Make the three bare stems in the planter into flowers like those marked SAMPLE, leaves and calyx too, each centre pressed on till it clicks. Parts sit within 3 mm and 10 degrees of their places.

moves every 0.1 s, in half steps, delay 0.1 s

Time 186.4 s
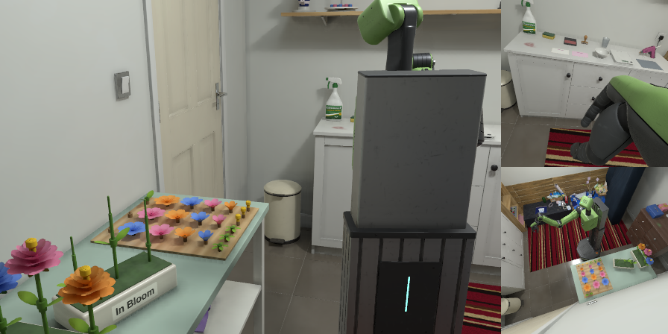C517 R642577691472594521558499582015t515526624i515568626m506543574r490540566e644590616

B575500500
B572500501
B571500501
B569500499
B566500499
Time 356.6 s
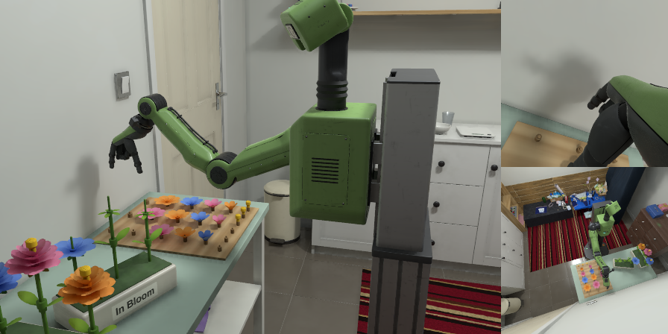C517 R401608586498600495412501548069t515490623i515603624m506544574r490540566e484600559

R533566585506516497500
R537564584505514495500
R541562586505514495500
R547560587508514497500
R551558584508514497500
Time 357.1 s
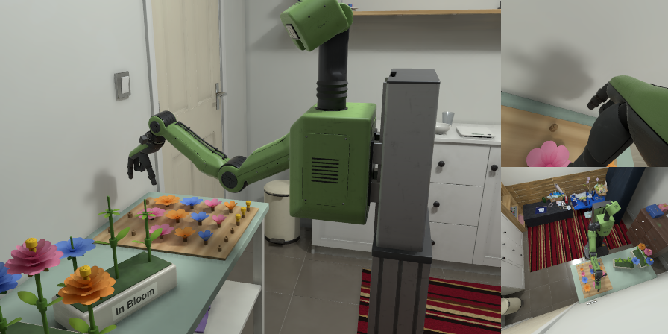C517 R408623605501600499419502559069t515490623i515603624m506544574r490540566e491605566

R555556582508514497500
R554552578506512497500
R553542568506510497500
R549534554506508497500
R539522541
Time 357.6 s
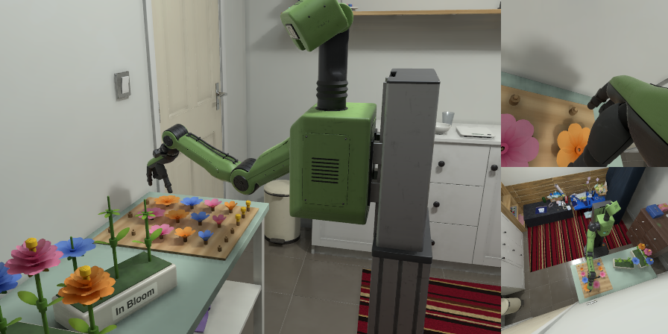C517 R418636623505600505426500567069t515490623i515603624m506544574r490540566e499610574

R532516528502504500500
R524506517
R519500510500500500500
hold
R515498504
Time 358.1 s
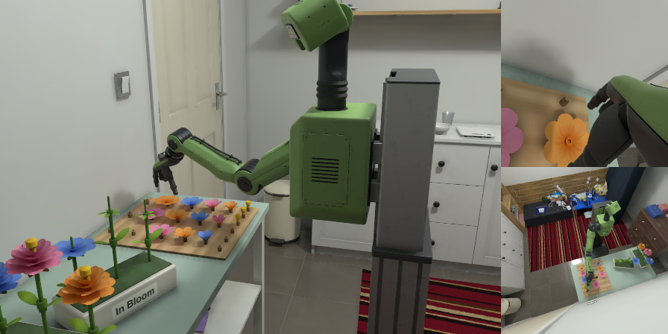C517 R421639628506600507428500569069t515490623i515603624m506544574r490540566e502611576

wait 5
R513506504t500502501i500499501
R511516505
R509526507500498500500
R507532507500496500500
R509532505
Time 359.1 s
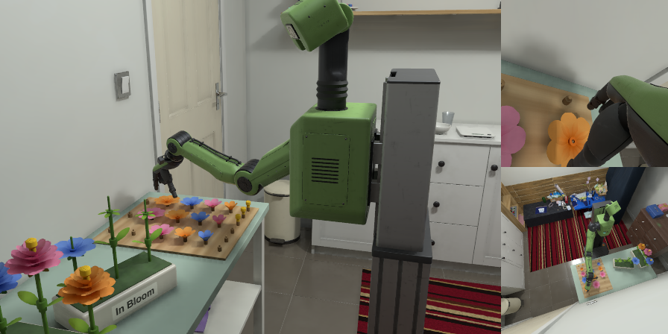C517 R420643628506600506427500568067t515491624i515602625m506544574r490540566e502611576

R511528505
R513524504500498502500
R515522504
R514520502
R514516502
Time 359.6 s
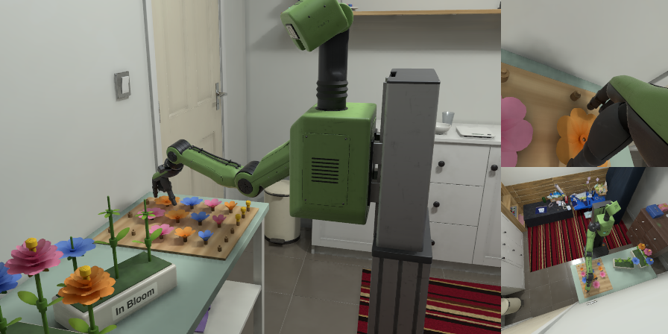C517 R419650628505600507426499567066t515492624i515602625m506544574r490540566e503612574

R515508504
R515502504
R515498504
Rt500504500i500495500
Rt500512500i500488500
Rt500504501i500496501m500500499
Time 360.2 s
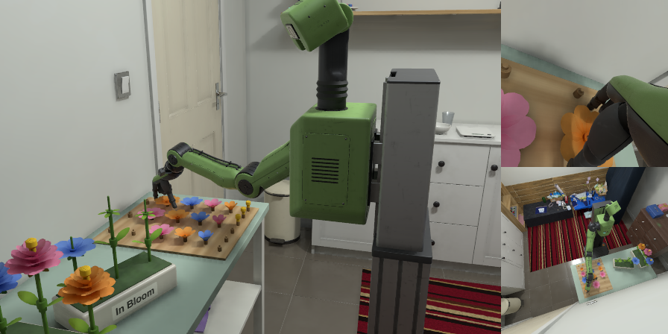C517 R419652628505600507426499567063t515493624i515598625m506544574r490540566e503613574

Rt500499499i500498500m500500501
Ri500497500
Rt500501500i501492500m500500499r500500499
Rt500502500i500499500m500500499r500500501
Rt500504500m500499500
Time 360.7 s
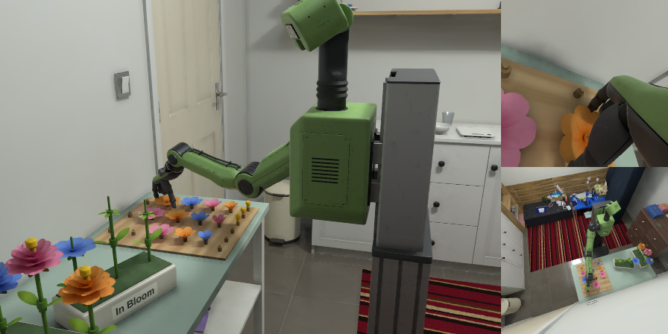C517 R419652628505600507426499567056t515497625i515591626m506544574r490540565e503613574

Rm500500501r500500501
Rt500503500
Rt500504500i500501500
R515492504t500501500i500498500
R515484504t500502500i500495500m500500497r500500498
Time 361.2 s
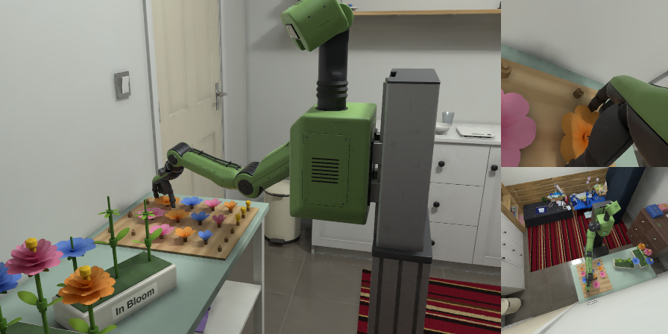C517 R419652628505600507426499567052t515501625i515593626m506544574r490540566e503613574

R515476504t500502500r500500497
R515472504t500504500i500496500m500500497r500500497
R515462504t499506500i500496500m500500497r500500497
R517448508498502500500m500500497
R525434521498506500500t500505500r500501498
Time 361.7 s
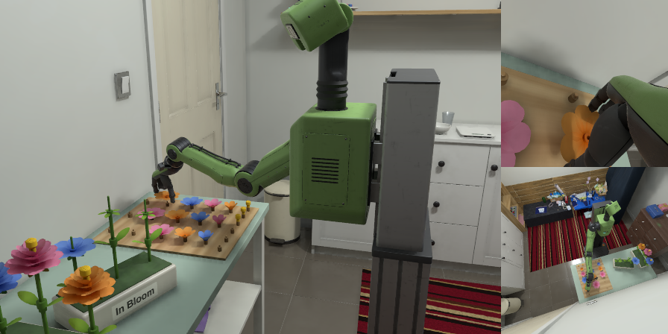C517 R419646628505600507426499567051t515501624i515590625m506544571r490540563e502612575

R534424534500510500500t501503501
R548420544500514500500
R557418549498518500500t500502500i500498500m500500501r500500501
R563418551498520500500t500504500i500497500
R567418550500518502500t500505500i501496501
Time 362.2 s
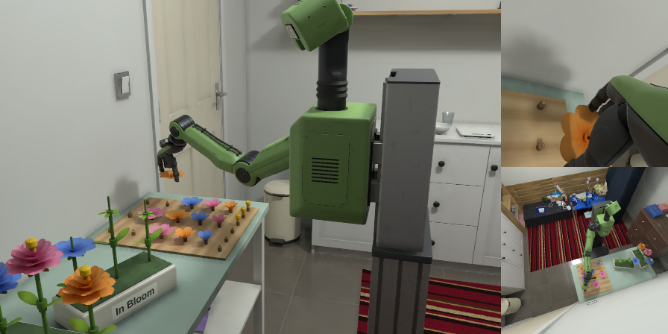C517 R426625637507600506435500576051t515501624i515590625m506544569r490541561e502602583

R570418546500518502500t500504501
R576420543500518500500t500503501i500497501
R577420539500516500500t500503500i500496500
R581424534500516500500t500505500
R580430530500514500500m500500499r500500499
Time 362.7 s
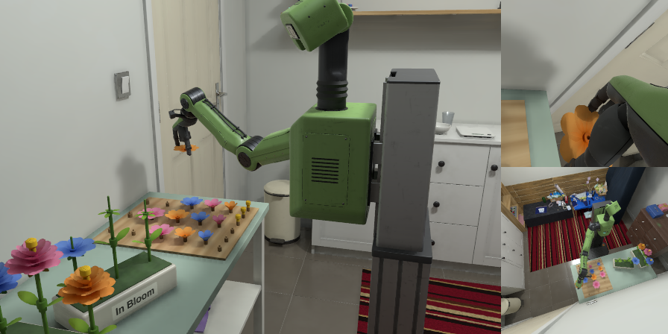C517 R438603648507600505448499585051t515501625i515590625m506544570r490541562e505593591

R580436526500512500500
R573446521500510500500t500504500
R566458514498510500500t501503500
R553476507t501502500i500498500m500500501r500500501
R545486504500504500500
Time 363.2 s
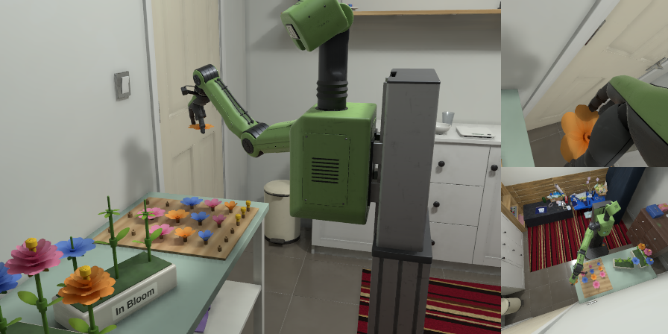C517 R451587653508600504457500590050t516502624i515590625m506544569r490541561e508585597

Rt500502500m500500502r500499502
R526506499m500500502
Rt500501500i500499500
Rm500500501r500500501
Rm500500501
Rr500500501 B497500505
